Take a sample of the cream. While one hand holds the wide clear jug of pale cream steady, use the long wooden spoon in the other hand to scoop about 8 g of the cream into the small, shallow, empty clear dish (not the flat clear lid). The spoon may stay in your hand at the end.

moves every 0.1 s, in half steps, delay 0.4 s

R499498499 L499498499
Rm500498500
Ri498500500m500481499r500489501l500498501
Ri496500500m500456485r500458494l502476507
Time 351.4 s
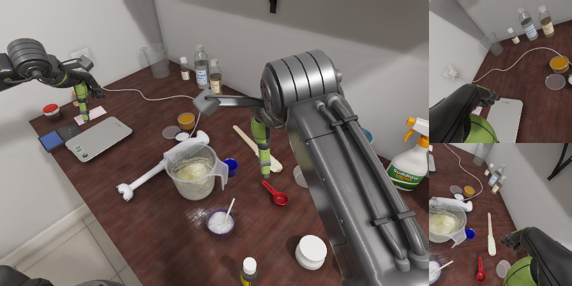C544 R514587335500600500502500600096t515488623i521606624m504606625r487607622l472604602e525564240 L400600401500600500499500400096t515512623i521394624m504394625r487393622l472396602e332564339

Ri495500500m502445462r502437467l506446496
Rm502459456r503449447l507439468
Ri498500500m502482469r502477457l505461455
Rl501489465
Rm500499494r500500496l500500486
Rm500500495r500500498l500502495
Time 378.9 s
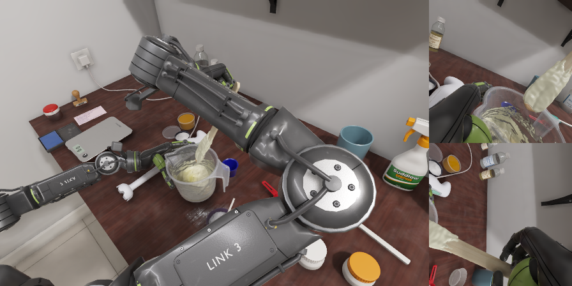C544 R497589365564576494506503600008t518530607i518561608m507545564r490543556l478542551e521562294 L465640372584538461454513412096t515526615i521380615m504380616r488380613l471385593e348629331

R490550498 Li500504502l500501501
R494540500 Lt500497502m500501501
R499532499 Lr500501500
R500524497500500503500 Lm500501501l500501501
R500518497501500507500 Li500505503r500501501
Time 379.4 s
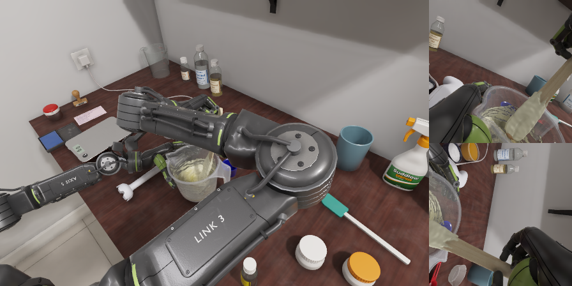C544 R492605365576564493506505600008t518530607i518561607m507545564r490543556l478542551e517564302 L465640372584538461454513412096t515523616i521380615m504381617r488384617l472387596e348630331

R500516497502500514500 Li500504502
R501514499501500521500 Lt500499500i500503502
R503514497502500526500t499506496i501493497m500501499r500500499 Lt500500499
R504516496503500527500 Lm500499500l500501500
R504520496502500528500 Lt500501500i500503502
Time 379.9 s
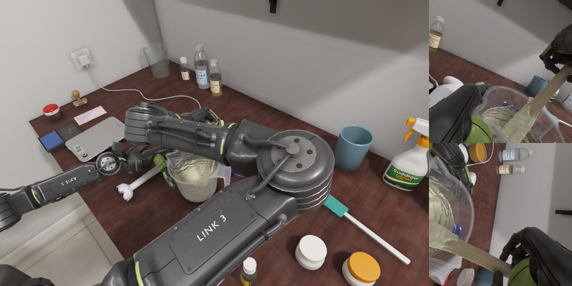C544 R492613365572569493506504600007t518530607i518561607m507545564r490543556l478542551e519568302 L465640372584538461454513412096t515523617i521381616m504382618r488386618l471389597e348629331

R504518499502500528500 Li500502501
R509508497502500528500
R516498496505500528500
R524484497505500528500
R531476495503498533500
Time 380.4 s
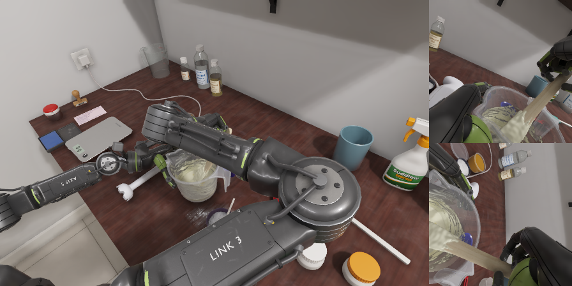C544 R493619365553585494505504600008t517530607i518561607m507546563r490543556l478542551e524573293 L465640372584537462454513412096t515524616i521380616m504382618r488386618l472390598e348630331

R536480494503500535500
R538488494503500535500
R540490496503500535500
R540486496504500537500
R541480494504500537500
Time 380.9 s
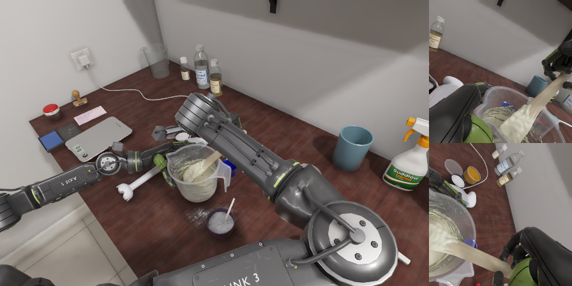C544 R500617364526597497504502600008t517530607i518561607m507546563r490543556l478542551e530579279 L465640372584538461454513412096t515524616i521380616m504382618r488386618l472390597e348630331

R538474494503500535500t501507495
R528476495503500527500
R519480496502500517500
R509488497500500508500
R500494497500500503500
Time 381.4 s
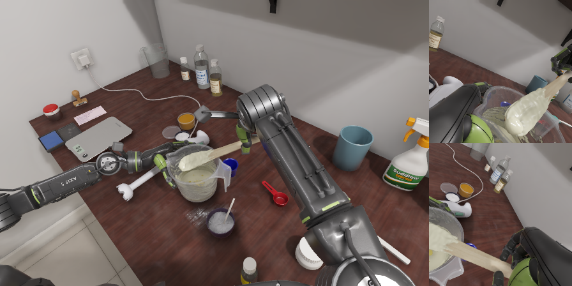C544 R510613363491600501504499600008t517530607i518561607m507546563r490543556l478542551e532585268 L465640372584538461454513412096t515524616i521380616m504382618r488386618l472390597e348630331

hold
R499498499
R499498499
hold
hold
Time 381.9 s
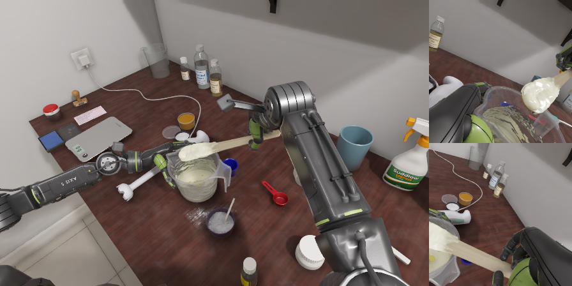C544 R512611363483599502504499600008t517531607i518561607m507546563r490543556l478542551e532586266 L465640372584538461454513412096t515524616i521381616m504382618r488386618l472390597e348630331

hold
hold
R519498491500504500500
R543498482500510500500
R563498474501514501500
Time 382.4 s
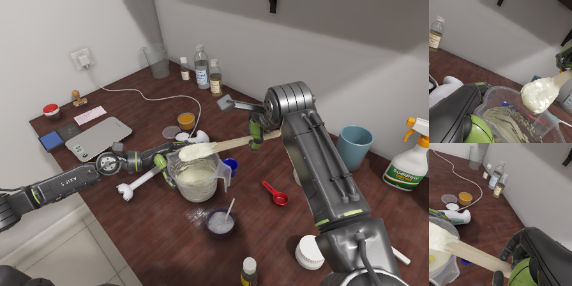C544 R512611363483599502504499600008t517531607i518561607m507546563r490543556l478542551e532586266 L465640372584538461454513412096t515524616i521381616m504382618r488386618l472390597e348630331

R573498473501516501500
R582500470500518500500
R583500469500518500500
R585500468500520500500e498518480
R585500468500520500500e496520487
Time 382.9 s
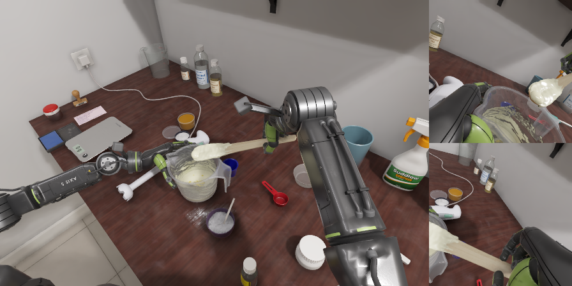C544 R523611359483598504512498599008t517531607i518561607m507546563r490543556l478542551e532588262 L465640372584538461454513412096t515524616i521381616m504382618r488386618l472390597e348630331

R586504469500520500500i501494498e499510487
R583508472499520499500e499502490
R580516472496520493500e500504497
R580518474495520491500
R579522476495522491500
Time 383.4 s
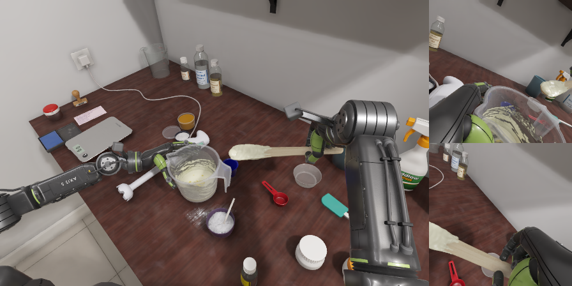C544 R549612350483598507532499595008t517531607i518561608m507546563r490543556l478542551e531592255 L465640372584538461454513412096t515524616i521381616m504382618r488386618l472390597e348629331

R576526476495522488500
R574528477495520488500
R574528477495520488500
R564524481493518490500
R553518483495516491500
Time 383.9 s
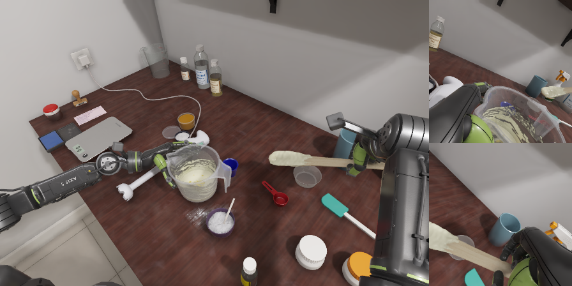C544 R570618343490599505548501588008t517531607i518561608m507546563r490543556l478542551e531592255 L465640372584538461454513412096t515524616i521381616m504382618r488386618l472390597e348630331

R536512489497510494500
R523506492499506496500
R509500497
R500498497500502497500
hold
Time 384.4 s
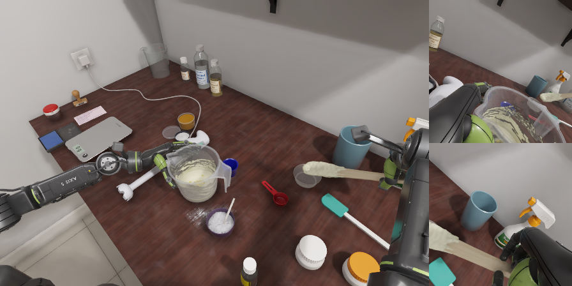C544 R589626337499600500562501578008t517531607i518561608m507546563r490543556l478542551e532591257 L465640372584538461454513412096t515524616i521381616m504382618r488386618l472390597e348630331

hold
R488486505493500493500
R478474515486500485500
R471466524482500478500
R465464527478500474500
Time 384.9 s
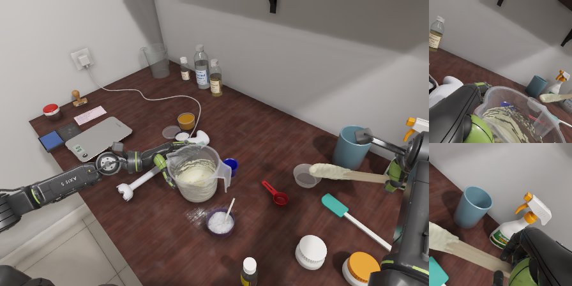C544 R590626337501600500563500577008t517531607i518561608m507546563r490543556l478542551e532590257 L465640372584538461454513412096t515524616i521381616m504382618r488386618l472390597e348630331

R464460528475500474500
R464460528474500472500
R462462530474500472500
R461466531474500472500
R456470535476500471500
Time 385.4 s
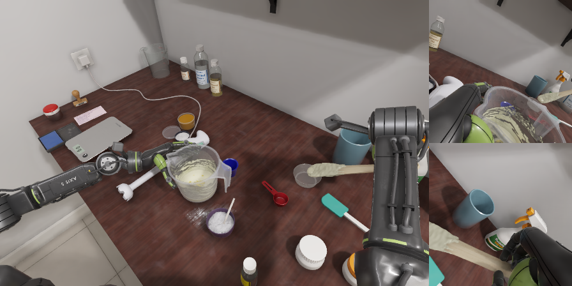C544 R584618343520596482563501577008t517531607i518561608m507546563r490543556l478542551e532587264 L465640372584538461454513412096t515524616i521381616m504382618r488386618l472390597e348630331

R453476538476500471500
R450478541474500472500e482468563
R450480541474502472500e478468570
R455478537477500472500
R459486533478500477500
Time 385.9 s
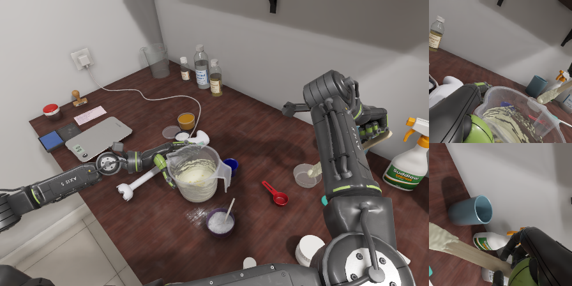C544 R575610351542582462564503577008t517531607i518561608m507546563r490543556l478542551e531582275 L465640372584538461454513412096t515524616i521381616m504382618r488386618l472390597e348630331

R469488523485500484500
R480490513490500490500
R490494504
R494496500499500499500
hold
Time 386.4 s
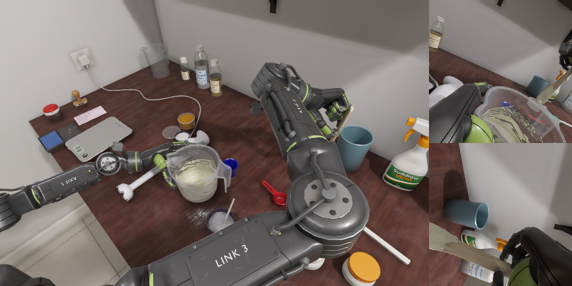C544 R564605362560558445565505576008t517531607i518561608m507546563r490543556l478542551e524575294 L465640372584537461454513412096t515524616i521381616m504382618r488386618l472390597e348629331

hold
hold
hold
hold
hold
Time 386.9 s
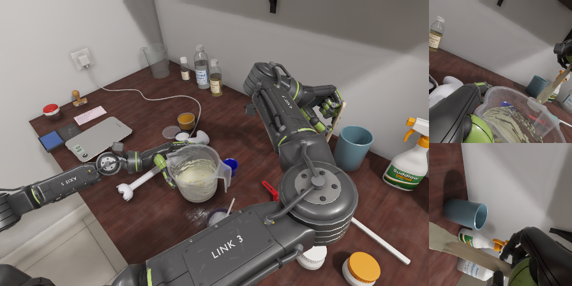C544 R563604363561556444565505576008t517531607i518561608m507546563r490543556l478542551e524575296 L465640372584538461454513412096t515524616i521381616m504382618r488386618l472390597e348629331

hold
hold
hold
hold
hold
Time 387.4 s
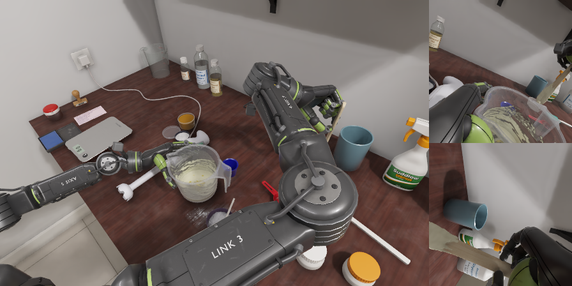C544 R563604363561556444565505576008t517531607i518561608m507546563r490543556l478542551e524575296 L465640372584538461454513412096t515524616i521381616m504382618r488386618l472390597e348629331

hold
hold
hold
hold
hold
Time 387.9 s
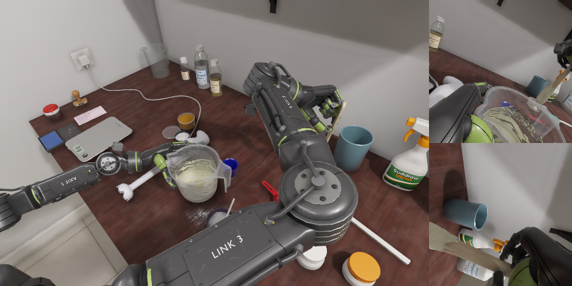C544 R563604363561556444565505576008t517531607i518561608m507546563r490543556l478542551e524575295 L465640372584538461454513412096t515524616i521381616m504382618r488386618l472390597e348629331

hold
hold
hold
hold
hold
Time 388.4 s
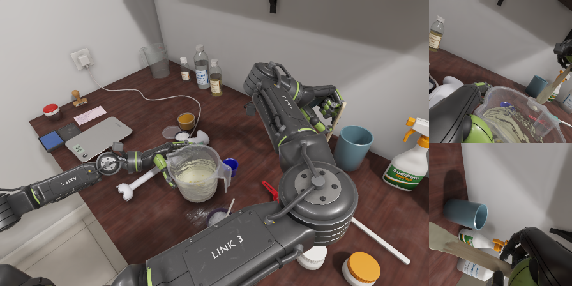C544 R563604363561556444565505576008t517531607i518561608m507546563r490543556l478542551e524575295 L465640372584538461454513412096t515524616i521381616m504382618r488386618l472390597e348629331

hold
hold
hold
R509472489504500504500
R515446481507500507500
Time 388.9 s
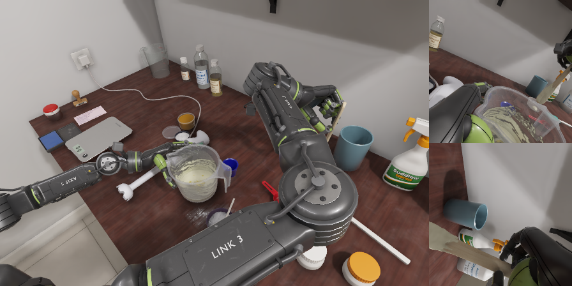C544 R563604363561556444565505576008t517531607i518561608m507546563r490543556l478542551e524575295 L465640372584538461454513412096t515524616i521381616m504382618r488386618l472390597e348629331

R506432478510496510500
R487432480510492510500
R451440486508486509500
R418450492504482507500e502484487
R401456497503478506500e499482493
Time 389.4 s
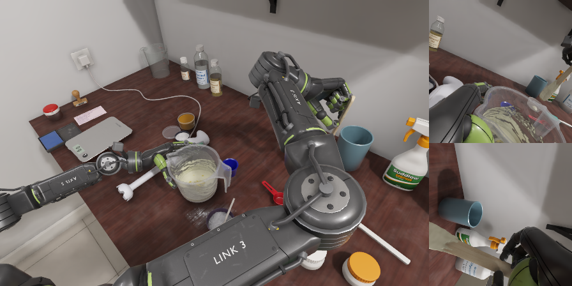C544 R565595360559561447564505577008t517531607i518561608m507546563r490543556l478542551e525573292 L465640372584538461454513412096t515524616i521381616m504382618r488386618l472390597e348629331

R395458499503478506500e496482498
R395460499503478506500
R395462499503476506500
R394468501503476506500
R391476503503474506500
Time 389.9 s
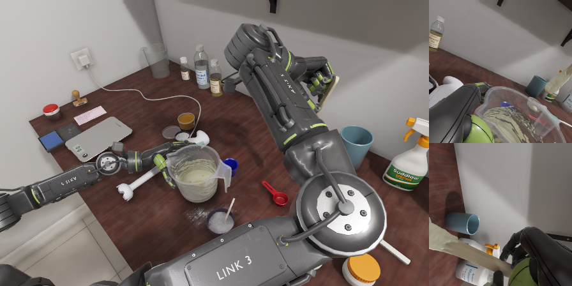C544 R544583359562568461549505587008t517531607i518561608m507546563r490543556l478542551e525569288 L465640372584537461454513412096t515524616i521381616m504382618r488386618l472390597e348630331

R391488506500472503500e484480523
R389498507499470501500e481476523 Lt500498500
R395506508500472500500 Lt500495502i500503501m500501500
R406514508500474500500 Lt500495502
R433536505499482499500 Lt500495502i500504502m500502501r500501500l500500501
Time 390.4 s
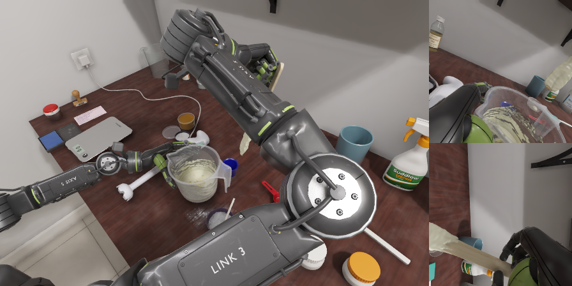C544 R516576362567571479526504596008t517531607i518561608m507546563r490543556l478542551e522564293 L465640372584538461454513412096t515524616i521381616m504382618r488386618l472390597e348629331

R465560500499490496500
R484576501500496494500 Li500505503
R494580500500498494500e506524503 Li500506503m500501501r499501501l500501501
R493574498499500493500
R490566498499500493500 Li500505502
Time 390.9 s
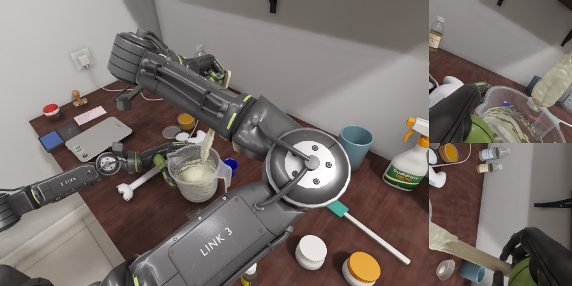C544 R496582364571570492507504600008t517531607i518561608m507546563r490543556l478542551e518562299 L465640372584538461454513412096t515522617i521381616m504383618r488386618l471389598e348629331

R490556498500500494500 Lt500498501
R493546498500500497500 Lt500499500i501504502
R497536497 Lt500501500i501503502m500499499
R497528497
R499522499500500503500
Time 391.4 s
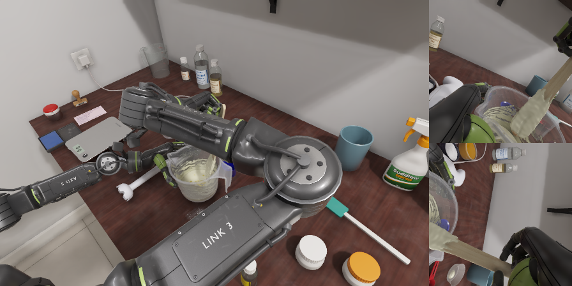C544 R494604365576565493506504600008t517531607i518561608m507546563r490543556l478542551e519569302 L465640372584538461454513412096t515521618i520381616m504384620r487388619l471390599e348629331

R499516499500500508500
R500514497502500517500
R503514497503500524500
R503514497502500526500 Li500502501
R503518497502500526500
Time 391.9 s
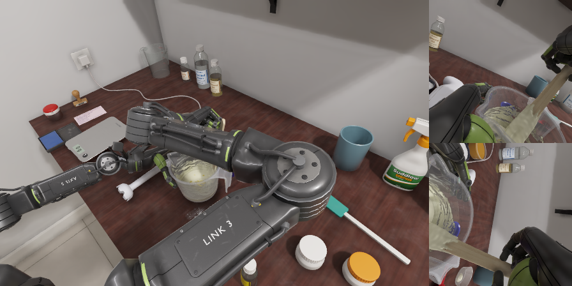C544 R494612365575566492506505600008t517531607i518561608m507546563r490543556l478542551e519572303 L465640372584538461454513412096t515523617i521382617m504383619r487388619l471390599e348629331

R501518499503500527500
R503514497503500527500
R510506496503500527500
R516496496502500528500
R523484495503500530500
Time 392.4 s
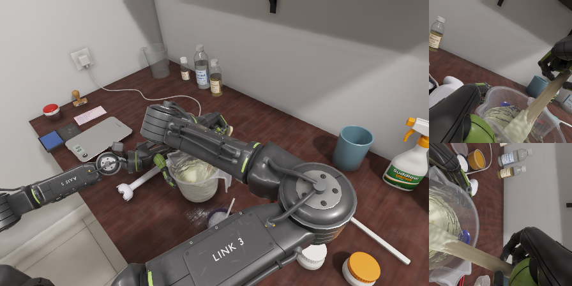C544 R494618365556582494505503600008t517531607i518562608m507546563r490543556l478542551e524577294 L465640372584538462454513412096t515523617i521381617m504383619r487388619l471390599e348629331

R530476494503498530500
R537480496503498533500
R537488496503500535500
R540490496504500537500
R540486496504500537500
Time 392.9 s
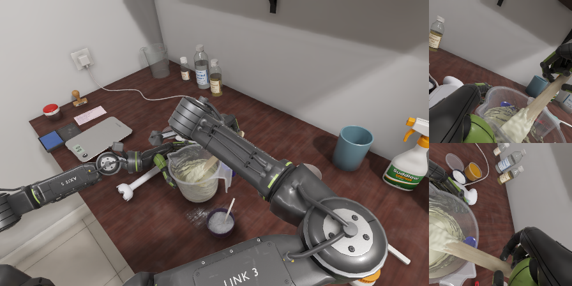C544 R499617364532595497504502600008t517531607i518562608m507546563r490543556l478542551e529581282 L465640372584538461454513412096t515523617i521381617m504383619r487388619l471390599e348629331

R540478493503500535500
R537474493502500534500
R528476495503500527500
R519482496504500519500
R509490497501500510500
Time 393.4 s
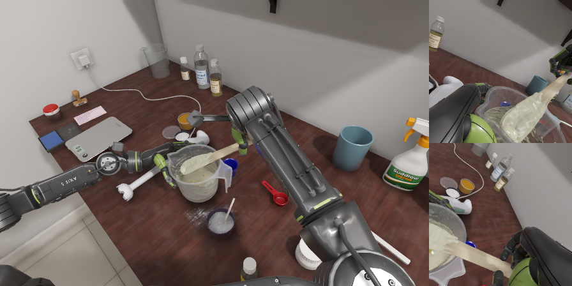C544 R508615363501600500504500600008t517531607i518562608m507546563r490543556l478542551e531584271 L465640372584538461454513412096t515523617i521381617m504383619r487388619l471390599e348630331

hold
hold
hold
hold
hold
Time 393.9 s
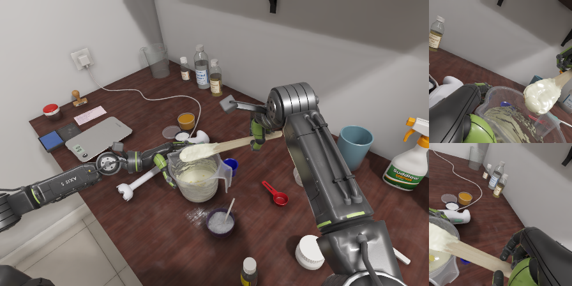C544 R514611363482598502504499600008t517531607i518562608m507546563r490543556l478542551e532586266 L465640372584538461454513412096t515523617i521381617m504383619r487388619l471390599e348630331

hold
hold
hold
R519496491500506500500
R543498482500510500500
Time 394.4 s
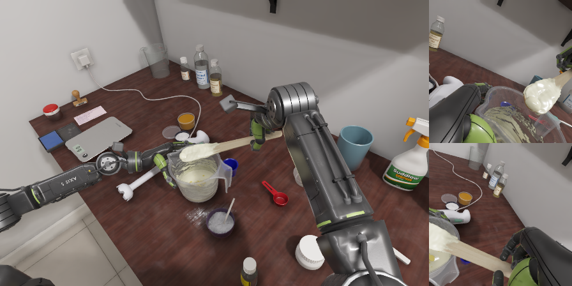C544 R513611363483598502504499600008t517531607i518562608m507546563r490543556l478542551e532586266 L465640372584538461454513412096t515523617i521381617m504383619r487388619l471390599e348630331

R562498475500514500500
R573498473500516500500
R582500470501518501500
R585500468501520501500
R587498468500520500500e499514479 Le503498500
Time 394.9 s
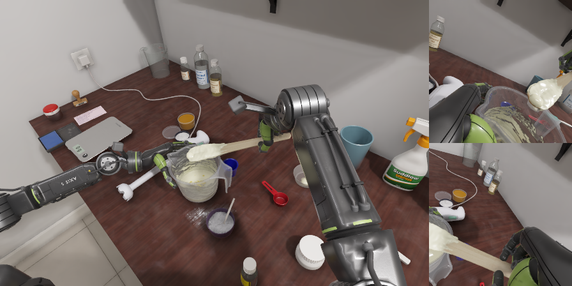C544 R522611360483598503510499599008t517531607i518562608m507546563r490543556l478542551e532587262 L465640372584538461454513412096t515523617i521382617m504383619r487388619l471390599e348630331

R587500468500520500500
R583504472499520499500
R582510470497520497500
R580514472497520494500
R580518474497520491500
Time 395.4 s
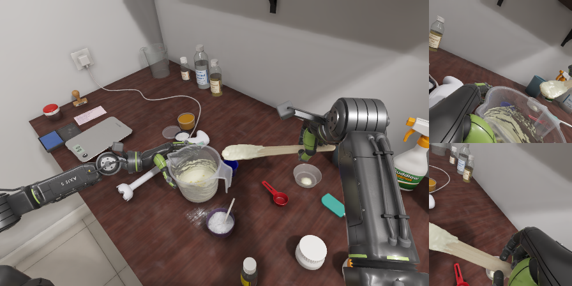C544 R546612351483598507528499596008t517531607i518562608m507546563r490543556l478542551e532590255 L465640372584538461454513412096t515523617i521382617m504383619r487388619l471390599e348629331

R577524477495520488500
R577526477493522490500
R574528477493522490500
R571526480495520488500
R564524481495518488500
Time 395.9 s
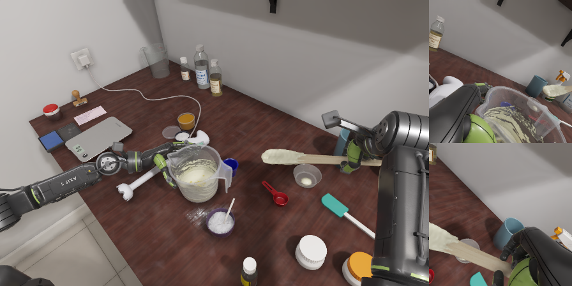C544 R569617344489599506546500589008t517531607i518562608m507546563r490543556l478542551e531590254 L465640372584538461454513412096t515523617i521382617m504383619r487388619l471390599e348629331

R553518483495514491500
R537512487497510494500
R522506491499506496500
R509502495
hold
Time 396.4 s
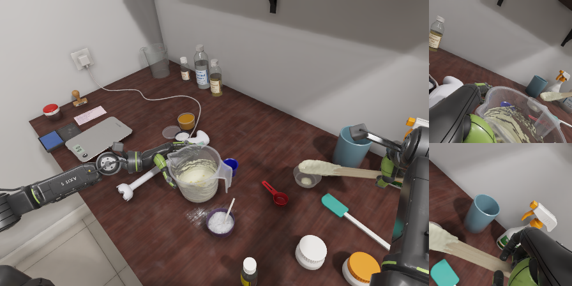C544 R588625338498600500561501579008t517531607i518562608m507546563r490543556l478542551e532589257 L465640372584538461454513412096t515523617i521382617m504383619r487388619l471390599e348629331

hold
hold
R487486507493502493500
R477474516488502484500
R467466526482500478500
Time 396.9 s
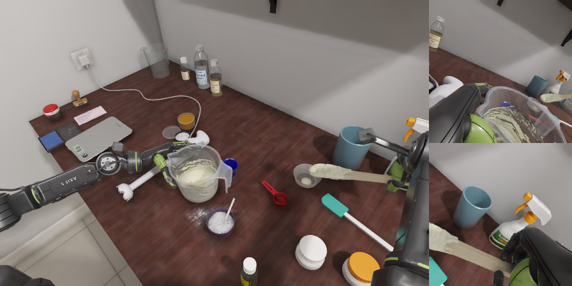C544 R591626337500600500563500578008t517531607i518562608m507546563r490543556l478542551e532588257 L465640372584538461454513412096t515523617i521382617m504383619r487388619l471390599e348629331

R464462528477500475500
R462460530474500472500
R461460531476500471500
R459462533476500471500
R458464534474500472500
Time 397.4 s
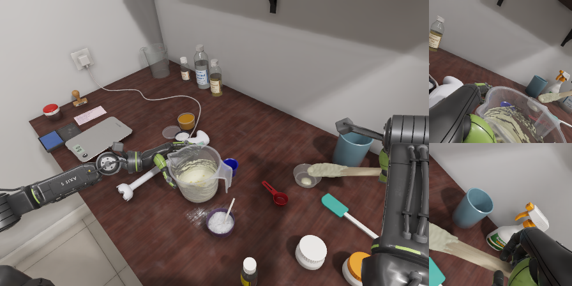C544 R586620342515598486563501577008t517531607i518562608m507546563r490543556l478542551e532587262 L465640372584538461454513412096t515523617i521382617m504383619r487388619l471390599e348629331

R455470537474500472500e489480559
R452476539474500472500e487480562
R452478539476500471500e484480565
R449480539476500471500
R452480537475500474500
